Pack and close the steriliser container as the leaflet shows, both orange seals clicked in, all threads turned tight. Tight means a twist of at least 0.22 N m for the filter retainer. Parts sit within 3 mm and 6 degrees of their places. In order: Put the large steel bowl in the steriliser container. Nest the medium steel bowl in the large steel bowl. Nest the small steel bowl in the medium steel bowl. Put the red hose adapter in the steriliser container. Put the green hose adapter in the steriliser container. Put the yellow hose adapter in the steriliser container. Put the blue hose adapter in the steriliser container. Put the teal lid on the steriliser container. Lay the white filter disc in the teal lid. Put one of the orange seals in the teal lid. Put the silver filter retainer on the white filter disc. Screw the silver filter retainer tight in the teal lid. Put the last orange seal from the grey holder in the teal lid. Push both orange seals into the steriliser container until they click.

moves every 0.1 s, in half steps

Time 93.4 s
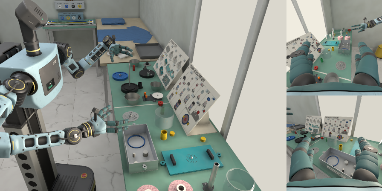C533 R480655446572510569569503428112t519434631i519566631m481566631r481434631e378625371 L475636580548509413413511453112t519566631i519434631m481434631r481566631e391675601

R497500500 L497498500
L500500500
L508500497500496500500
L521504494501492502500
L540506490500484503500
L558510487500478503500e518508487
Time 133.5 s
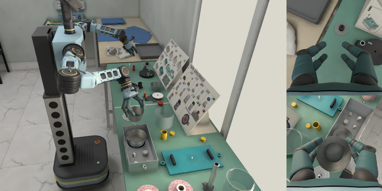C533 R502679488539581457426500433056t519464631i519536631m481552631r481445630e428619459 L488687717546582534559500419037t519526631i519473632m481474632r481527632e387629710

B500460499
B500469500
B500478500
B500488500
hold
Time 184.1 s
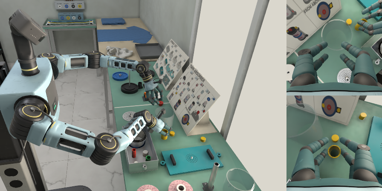C533 R542704485560567543558500419026t518479631i519521631m481523635r481477635e473652395 L532686528543586473448500415032t519524631i519476632m481476631r481524631e433636557

R482436476502506499500
R477442470500508500500
R477452470500508500500
R484472479
hold
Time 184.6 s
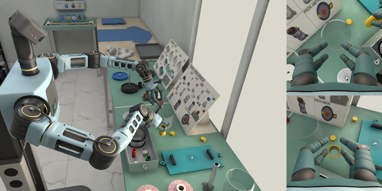C533 R539692480562567541555500416026t518479631i519521631m481523635r481477635e474649387 L531685527543586473448500415032t519524631i519476632m481476631r481524631e432636557

hold
hold
hold
hold
R487484482500504500500
R474466465500510500500
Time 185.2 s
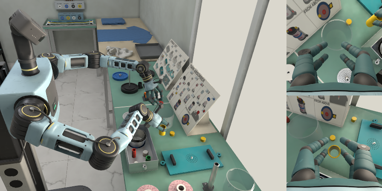C533 R538691480562567540554500416026t518479631i519521631m481523635r481477635e474649386 L532686527543586473448500415032t519524631i519476632m481476631r481524631e432636557

R460446443500514500500
R447436429500518500500
R439440418500520500500e489478428
R432454411500522500500
R429482411500522500500
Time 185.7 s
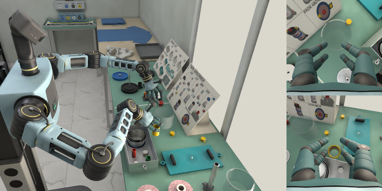C533 R527679464567567532543500410026t518479631i519521631m481523635r481477635e472645372 L531686527543586473448499415032t519524631i519476632m481476631r481524631e432636557

R431508417498524501500
R449534438498520501500
R469544465498516501500
R486538485
hold
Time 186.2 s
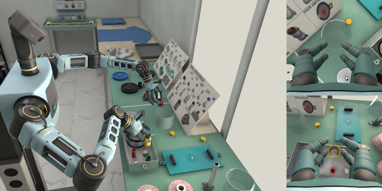C533 R517684452571567522530500405026t518479631i519521631m481523635r481477635e467648364 L531686527543586473448500415032t519524631i519476632m481476631r481524631e433636557

R497504500500502500500 L497498500
hold
hold
hold
hold
R496518498
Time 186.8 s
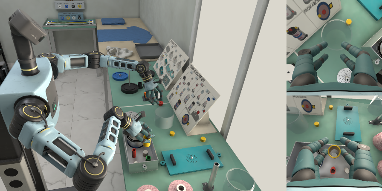C533 R517685452571567522529500404026t518479631i519521631m481523635r481477635e467648364 L531685527543586473448500415032t519524631i519476632m481476631r481524631e433636557

R495540496
R493560498e494514502
R493568500e510486507
R494564499e525458514
R496556498e533444521
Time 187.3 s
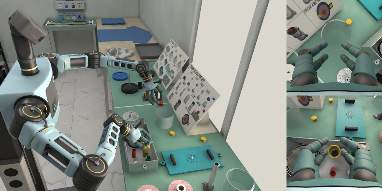C533 R516697452571567522529500404026t518479631i519521631m481523635r481477635e468647365 L531685527543586474448500415032t519524631i519476632m481476631r481524631e433635557

R498542497e530448523
R499530496e524456522
R499516498e515472514
Re507488510
hold
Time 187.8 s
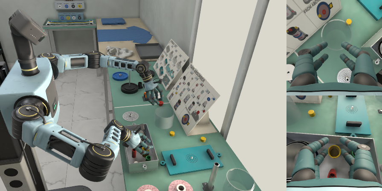C533 R516704451571567522529500404026t518479631i519521631m481523635r481477635e473639368 L531686527543586473448500415032t519524631i519476632m481476631r481524631e432636557

R499500498
hold
Rm500503500r500497500
Rm500510500r500490500
Rm500513499r500487499
Rm500509499r500491499
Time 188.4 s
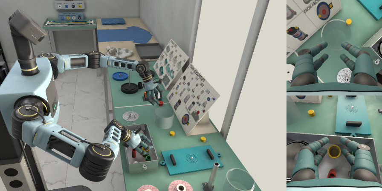C533 R517704451571567522529500404026t518479631i519521631m481531635r481469635e473639368 L531686527543586473448500415032t519524631i519476632m481476631r481524631e433636557

R497498500m500501498r500499498
Rm500496498r500504498
Rm500496498r500504498
Rr500502498
Rm500499499
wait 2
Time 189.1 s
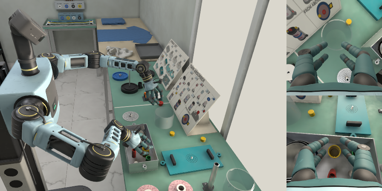C533 R516704451571567522529500404026t518479631i519521631m481530632r481470632e473639368 L531685527543586473448500415032t519524631i519476632m481476631r481524631e432635557

R499476498
R498452497
R500434490
R502432476500498500500
R508448444498494504500
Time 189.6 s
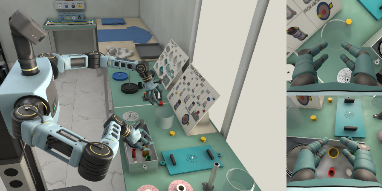C533 R517695450571567522530500405026t518479631i519521631m481530631r481470631e472635365 L531686527543586473448500415032t519524631i519476632m481476631r481524631e432636557

R516466411496492505500
R520482386498490507500e440464405
R521490377498488507500
R520492376498488507500
R520492376496488508500
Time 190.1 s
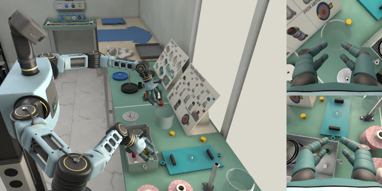C533 R521690427566571526537499407026t518479631i519521631m481530631r481470631e458627344 L531685527543586473448500415032t519524631i519476632m481476631r481524631e432635557

R520490376496488508500
R522492376496488508500
R522492376495490506500
R522492376495490506500
R521492377495488506500
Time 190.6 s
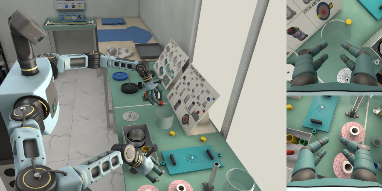C533 R525689402559575529545499411026t518479631i519521631m481530631r481470631e440625332 L531685527543586473448500415032t519524631i519476632m481476631r481524631e433635557

R521492377496488508500
R521492377496488508500
R521492377496488508500
R519500381495486506500
R516514391495486506500
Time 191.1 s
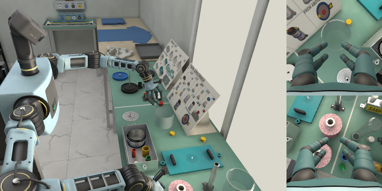C533 R530688372551580532554500416026t518479631i519521631m481530631r481470631e432624329 L531685527543586474448500415032t519524631i519476632m481476631r481524631e433635557

R511530422496488505500
R507542455496492505500
R502534483
hold
hold
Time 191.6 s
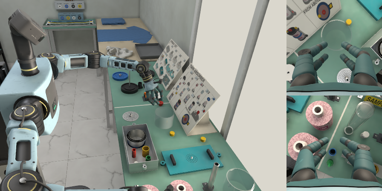C533 R532694361546582534558500419026t518479631i519521631m481530631r481470631e435625329 L532685527543587474448500415032t519524631i519476632m481476631r481524631e433635557

hold
hold
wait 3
R497498502
R496498505
R496498505
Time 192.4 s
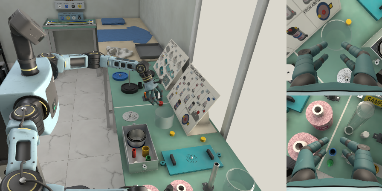C533 R532694361547582533558500419026t518479631i519521631m481530631r481470631e435625329 L531685527543587474448500415032t519524631i519476632m481476631r481524631e433635557

hold
hold
hold
R492524506t500491500i500509500
R488548507
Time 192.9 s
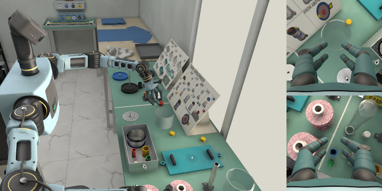C533 R532697362547582533558500419034t518475631i519525631m481530631r481470631e435625330 L531685527543587474448500415032t519524631i519476632m481476631r481524631e433635557

R488560507
R492554503
R496534501
hold
R497502500
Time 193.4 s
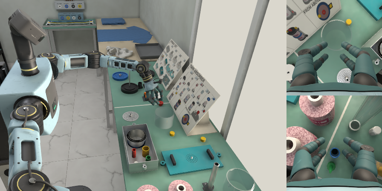C533 R531706362547582533558500419044t518470631i519530631m481530631r481470631e437626331 L532685527543587474448500415032t519524631i519476632m481476631r481524631e433635557

hold
hold
Rt500508500i500492500m500492500r500508500
Ri500491500m500484501r500516501
Rt500507500m500484500r500516500
Rm500485499r500516499
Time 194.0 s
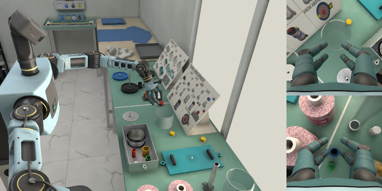C533 R531706362547582533558500419028t518478631i519522631m481520633r481480633e437626331 L531685527543587474448500415032t519524631i519476632m481476631r481524631e433635557

Rm500481497r500519497
Rm500480496r500520496
Rm500480495
hold
hold
R498482501
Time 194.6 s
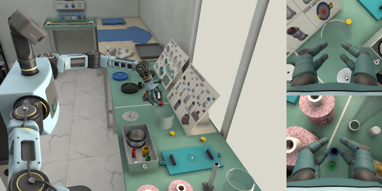C533 R531705362547582533558500419026t518479631i519521631m481519635r481481635e437626331 L531685527543587474448500415032t519524631i519476632m481476631r481524631e433635557

R498462501
R498442501500502500500
R497432502500506500500
R497434502500508500500
R498444504500510500500
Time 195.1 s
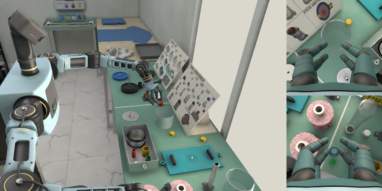C533 R531693362548582531555500417026t518479631i519521631m481519635r481480635e433625329 L531685527543587474448500415032t519524631i519476632m481476631r481524631e433635557

R498464501
hold
hold
hold
R496472511500508500500
R489450526500516500500
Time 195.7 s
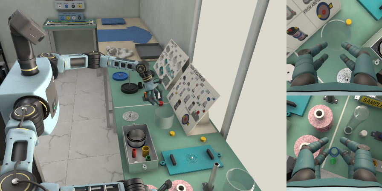C533 R531689362548582530553500415026t518479631i519521631m481519635r481480635e432624328 L532685527543587474448500415032t519524631i519476632m481476631r481524631e433635557

R477444560500524500500
R463458595500528500500
R457474619500530500500
R455484631502532499500
R455490631502532499500
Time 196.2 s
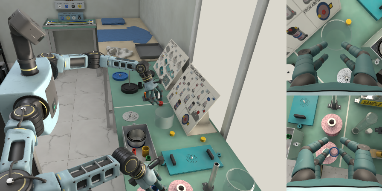C533 R524681382553582519534500406026t518479631i519521631m481519635r481481635e432623328 L531685527543587474448500415032t519524631i519476632m481476631r481524631e433635557

R455490631502530499500
R454490629500530500500e589500539
R454490629500530500500e605498557
R454490629502530499500e612496574
R454494629502530499500e616498593
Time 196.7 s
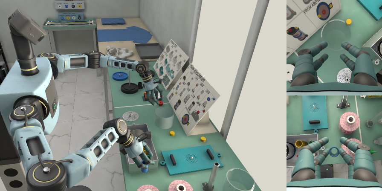C533 R514679410557582506511499401026t518479631i519521631m481519635r481481635e451624338 L531686527543587474448500415032t519524631i519476632m481476631r481524631e433635557

R453500627501532502500
R457510619501532502500
R466530588500528500500
R479544553502522499500
R488536521502514499500
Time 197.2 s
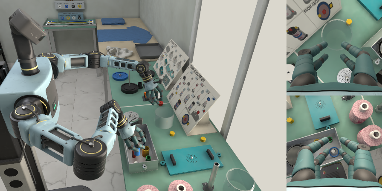C533 R507683433557582493489499401026t518479631i519521631m481519635r481480635e471626360 L532686528543586473448500415032t519524631i519476632m481476631r481524631e433635557

R494520505
R497504500500502500500
hold
hold
hold
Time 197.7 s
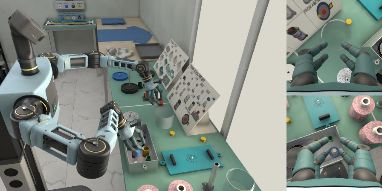C533 R506686433557582492486500401026t518479631i519521631m481519635r481480635e472628363 L531685527543586474448500415032t519524631i519476632m481476631r481524631e432635557

hold
hold
hold
hold
R499500496
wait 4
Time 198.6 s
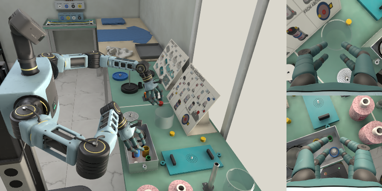C533 R507686433557582492486500401026t518479631i519521631m481519635r481480635e472628362 L531685527543586473448500415032t519524631i519476632m481476631r481524631e432635557

R496518498
R495538496
R496558495
R498564497
R498562497
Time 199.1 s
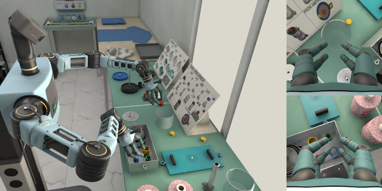C533 R506696432557582491486500401026t518479631i519521631m481519635r481480635e471632363 L531685527543586473448500415032t519524631i519476632m481476631r481524631e432635557

R496554498
R496540498
R497530500
R499516498
hold
